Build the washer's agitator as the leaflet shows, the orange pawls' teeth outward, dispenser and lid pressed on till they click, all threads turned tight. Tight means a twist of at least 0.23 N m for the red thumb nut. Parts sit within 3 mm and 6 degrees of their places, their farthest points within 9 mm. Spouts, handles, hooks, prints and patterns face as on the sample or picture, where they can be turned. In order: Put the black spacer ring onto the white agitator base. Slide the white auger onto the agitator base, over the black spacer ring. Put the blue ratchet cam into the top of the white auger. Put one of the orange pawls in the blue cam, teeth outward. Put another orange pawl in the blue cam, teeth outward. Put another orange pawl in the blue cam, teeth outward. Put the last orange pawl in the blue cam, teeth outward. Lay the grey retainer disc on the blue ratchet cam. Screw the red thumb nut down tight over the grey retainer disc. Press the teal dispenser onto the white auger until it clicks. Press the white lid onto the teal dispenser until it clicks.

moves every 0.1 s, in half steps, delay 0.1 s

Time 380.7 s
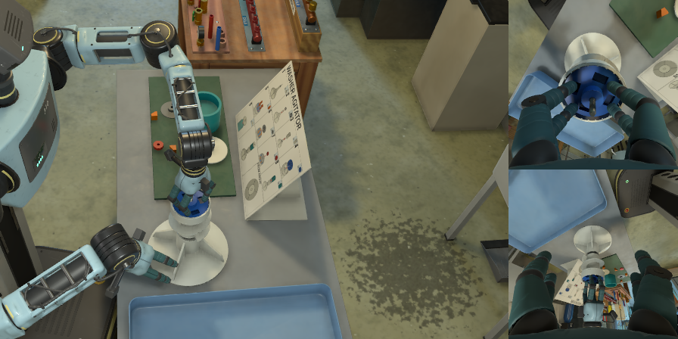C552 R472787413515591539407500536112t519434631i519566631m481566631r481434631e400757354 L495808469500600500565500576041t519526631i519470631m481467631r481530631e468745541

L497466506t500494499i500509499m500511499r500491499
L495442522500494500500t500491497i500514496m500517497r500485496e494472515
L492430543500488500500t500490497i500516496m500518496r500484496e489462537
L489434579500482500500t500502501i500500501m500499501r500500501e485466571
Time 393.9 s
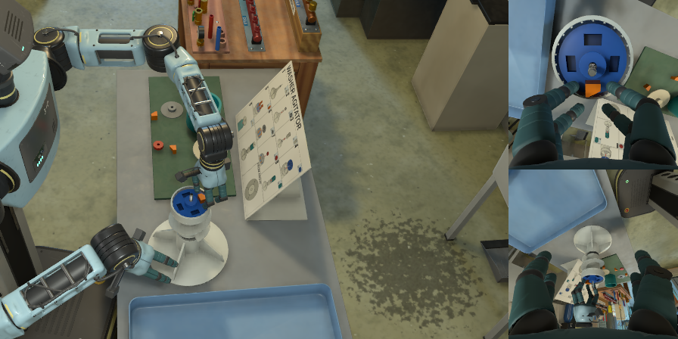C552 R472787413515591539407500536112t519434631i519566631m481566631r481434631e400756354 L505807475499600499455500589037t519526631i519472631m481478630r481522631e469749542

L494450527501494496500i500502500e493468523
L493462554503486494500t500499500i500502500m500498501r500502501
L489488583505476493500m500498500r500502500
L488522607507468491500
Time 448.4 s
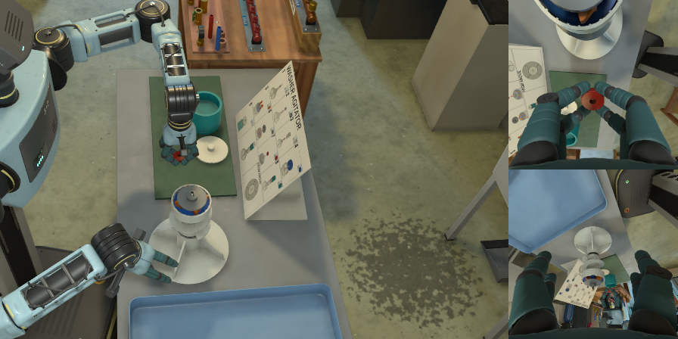C552 R472787413515591539407500536112t519434631i519566631m481566631r481434631e400756354 L486804499500600500407500465005t519509629i519488630m481490629r481511629e462753569

L537432388498390498500m500508497
L537446390498394498500
L534464396500402498500
L527488415501418496500
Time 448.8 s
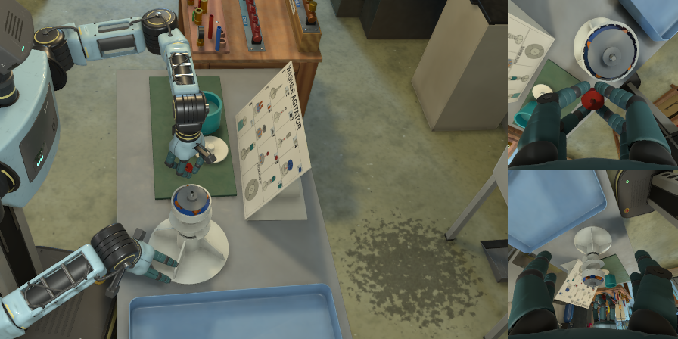C552 R472787413515591539407500536112t519434631i519566631m481566631r481434631e400756354 L492794480500600500443500418005t519509629i519488630m481490629r481511630e468747550

L520510440501434496500
L512522467499454496500
hold
Lt499497500i501509497m501505498r501492497
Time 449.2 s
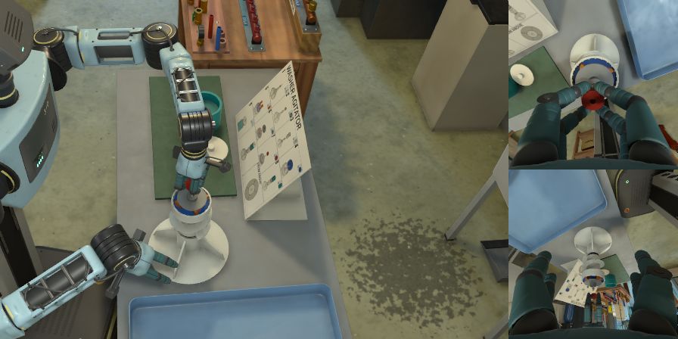C552 R472787413515591539407500536112t519434631i519566631m481566631r481434631e400756354 L495795470501600501475501403005t519509629i519488630m481490629r481511630e468747541

Lt499498500i501507498m501503499r501494498
L498500502r501493498
Lt500497499
Li501506497r501494498
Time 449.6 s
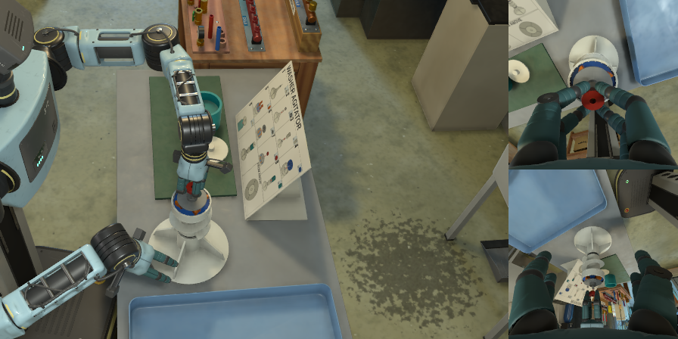C552 R472787413515591539407500536112t519434631i519566631m481566631r481434631e400756354 L495795470501600501477501403006t518510630i519488631m481489630r481511630e468748541

Lt500498500i501506498m501503499r501495499
L497500506i501505498m501502499r501496499
Lt500499500i501504499
Lm501501500r501496499
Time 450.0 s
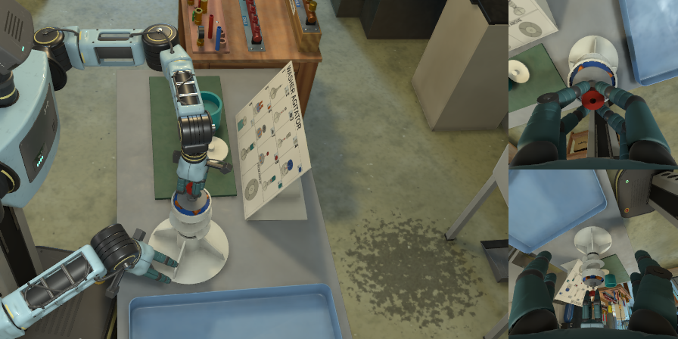C552 R472787413515591539407500536112t519434631i519566631m481566631r481434631e400756354 L495795470501600501477501403006t519510631i519488631m481489630r481512631e468748542

Lr501497499
Lt500499500i501503499m501500500r501498499
hold
Lt499500500i501502499m501500500r501499499
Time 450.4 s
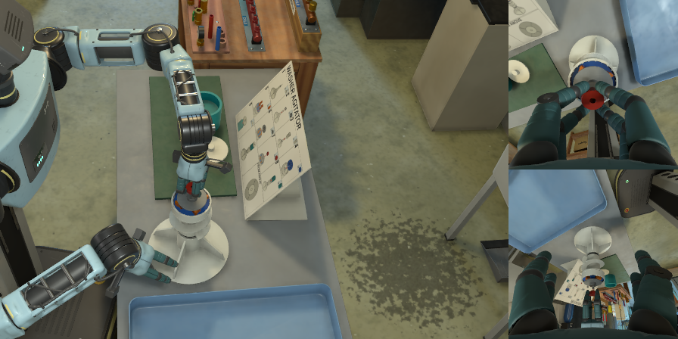C552 R472787413515591539407500536112t519434631i519566631m481566631r481434631e400756354 L495796470501600501477501403007t519510631i519487631m481488630r481512631e468748542

Lm500499500
L497504504
L499510504i500501499r500499500
L499514504
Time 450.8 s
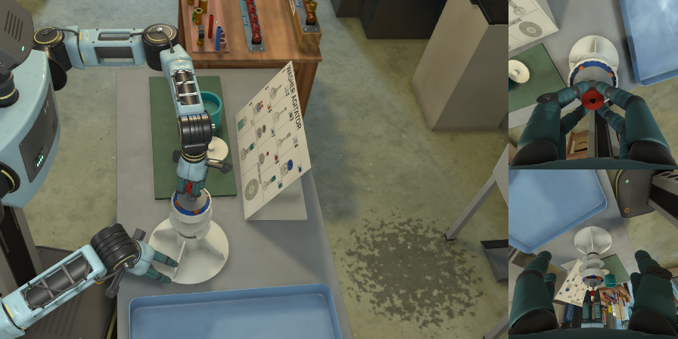C552 R472787413515591539407500536112t519434631i519566631m481566631r481434631e400756354 L495796470502600501477501403008t518511631i519487631m481487630r481512630e468748542

L497516504r500500501e500502502
L497516504r500499500
L497514504t501500499i500502499
L498510502i500502500
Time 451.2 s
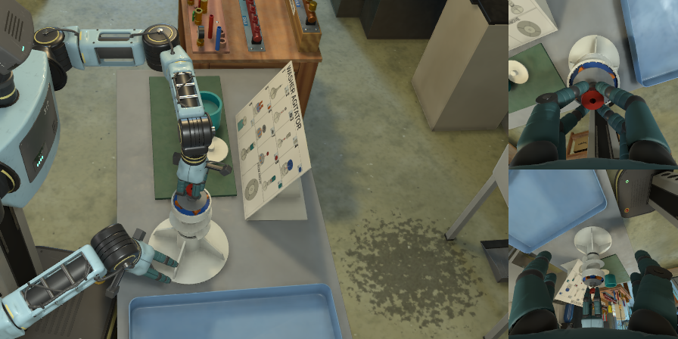C552 R472787413515591539407500536112t519434631i519566631m481566631r481434631e400756354 L495799470501600501477501403008t518511631i519486631m481487630r481512631e468748542

hold
Lt500497499i500505499m501503499r500496498
Lt500495499i500508497m501507498r500492497
Lt500494498i500510496m501509497r500490496
Li501511496
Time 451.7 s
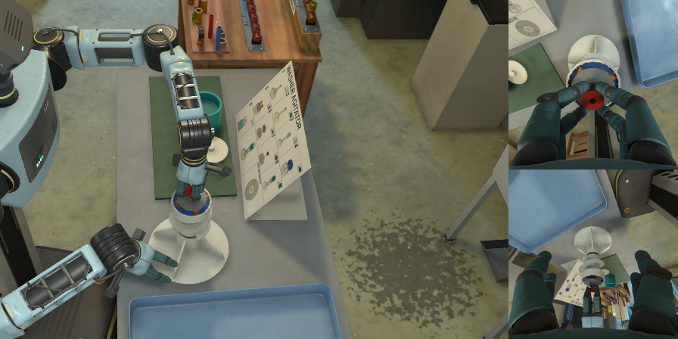C552 R472787413515591539407500536112t519434631i519566631m481566631r481434631e400756354 L495799470502600500477501403005t519509630i519488631m481489630r481511630e469749542

L499502504500522500500t499497499i501508497m501506498r500493497
L499500504500564500500t499498500i501506498m501503499r500495498
L497500504500604500500t499499500i501505499m501502500r500496499
L498502502502628502500t500499500i501503499m501500500r501497499e500506498
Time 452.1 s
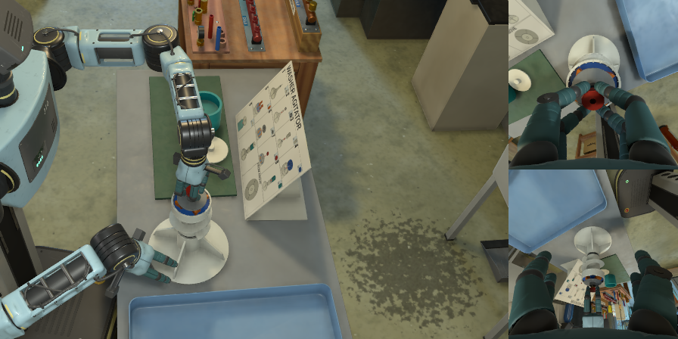C552 R472787413515591539407500536112t519434631i519566631m481566631r481434631e400756354 L495799470502600500453501412005t519509630i519488631m481489630r481511630e469749543

L498502502502638502500i501503499m501500500
L500502502502642500500t499500500i501502499m501500500r500498499
L500502502502642500500m501499500
L500502502502642500500t500501500i501502500m501499500r500499500e500504498
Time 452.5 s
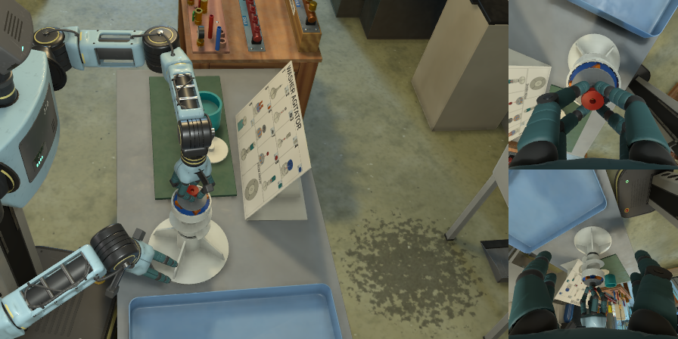C552 R472787413515591539407500536112t519434631i519566631m481566631r481434631e400756354 L495799470502600500405501469006t518510631i519487631m481489630r481512631e469750542

L500502502502642500500i501501500
L500502502502644502500
L498502502502644502500t500499500i501502499m501500500r500497499
L498502502502644500500t500498500i501503499m501501500r500496499e500502500
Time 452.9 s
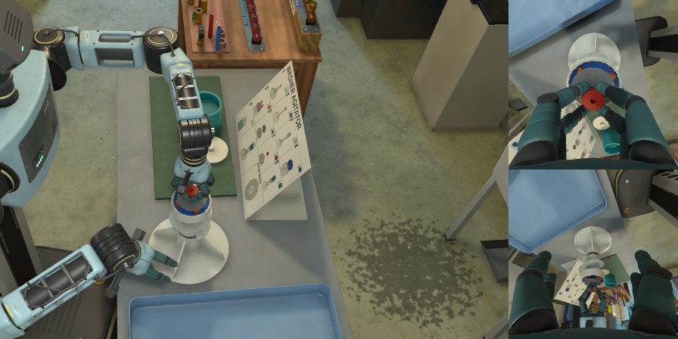C552 R472787413515591539407500536112t519434631i519566631m481566631r481434631e400756354 L495799471501600500411501545007t519510630i519487631m481488630r481513631e469751542

L498502502502642500500m501502500r500495498
L498502502502642500500i501503499
L498502502502642500500t499500500m501500500r500497499
L498502502502644500500i501502500m501499500e500502500
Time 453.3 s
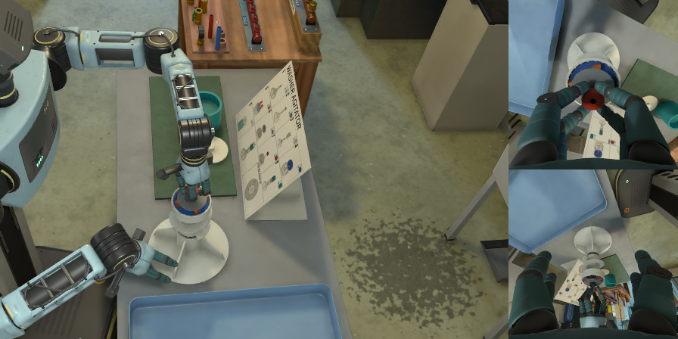C552 R472787413515591539407500536112t519434631i519566631m481566631r481434631e400756354 L495799471502600500468500595006t519509631i519488631m481489630r481512631e469752542

L498502502502644500500i501501500m501499500r500498500
L498502502502644500500m501499500
L498502502502642500500m501499500r500499500
L498502502502642500500m501499500
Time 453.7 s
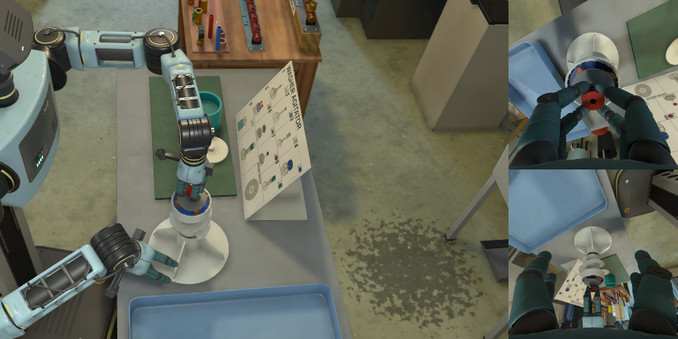C552 R472787413515591539407500536112t519434631i519566631m481566631r481434631e400756354 L495799471502600500544499590006t518510631i519487631m481488630r481512631e469752543

L498502502502642500500t500501500i500501500e500502498
L498502502502644500500
L498502502502644500500
L498502502502644500500
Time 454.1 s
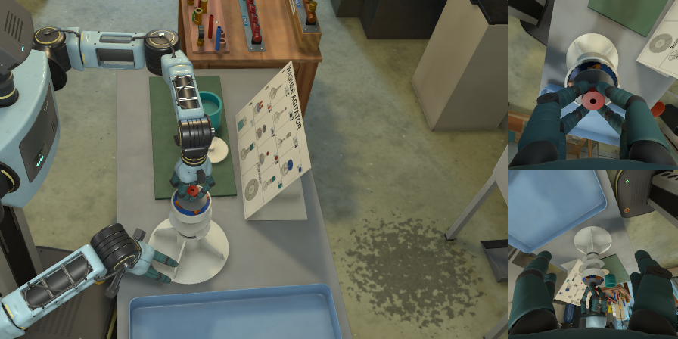C552 R472787413515591539407500536112t519434631i519566631m481566631r481434631e400756354 L495799471502600500595499532007t519510631i519487631m481488630r481513631e469753543

L498502502502642500500t500499500r500498499e500504498
L498502502502642500500i500502499m501500500r500497499
L498502502502642500500
L498502502502642500500m501500500e501500496
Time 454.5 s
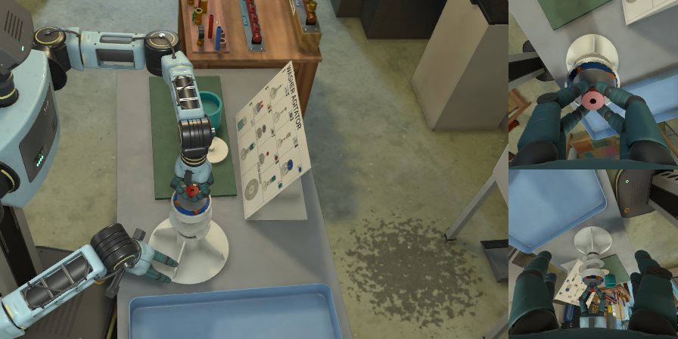C552 R472787413515591539407500536112t519434631i519566631m481566631r481434631e400756354 L495800471501600500590499457007t519510631i519487631m481488630r481512631e469753542

L498502502502620500500m501500500r500498499
L498500502502578500500i500501500m501499501
Lr500499500
L498502502500514500500t500501500
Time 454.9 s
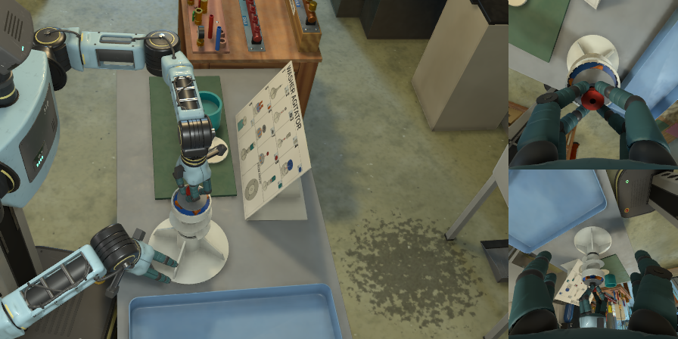C552 R472787413515591539407500536112t519434631i519566631m481566631r481434631e400756354 L495800470501600500557500418007t519510631i519487631m481488631r481512631e469753542

hold
L497502504
hold
Li500501500r500499500
Lt500501500i500499500m500499500r500501500
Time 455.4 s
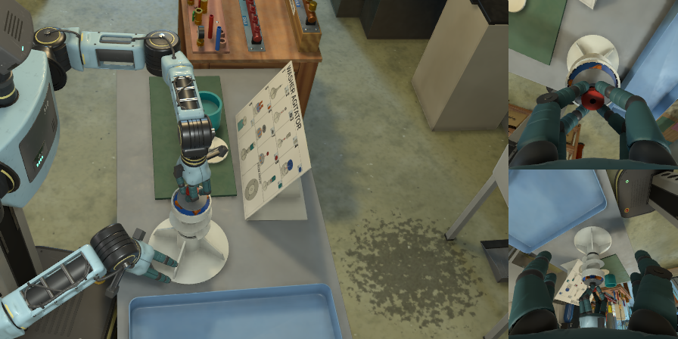C552 R472787413515591539407500536112t519434631i519566631m481566631r481434631e400756354 L495800470501600500555499417008t519510630i519486631m481488631r481512631e469753542

Lt500503500i500496500m500496500r500503500
Lt500505500i500494500m500494500r500506500
Lt500508500i500494500m500493500r500507500
Li500497500m500497500
Lt500503501r500502500
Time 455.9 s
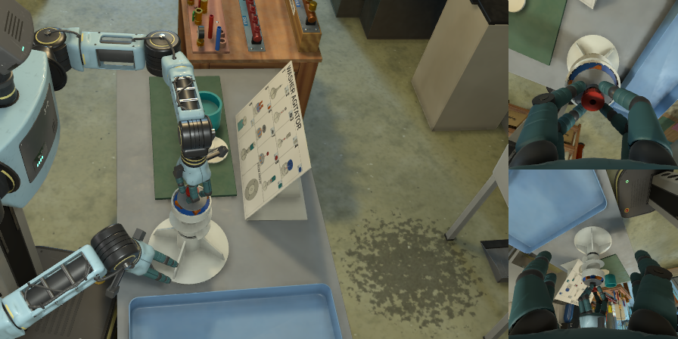C552 R472787413515591539407500536112t519434631i519566631m481566631r481434631e400756354 L495800471501600500555499417020t519517630i519481631m481482631r481519631e469753542

Li500501500
L498498502500492502500r500499500
L498498502500476502500
L498498502498440502500
L498498502498402502500
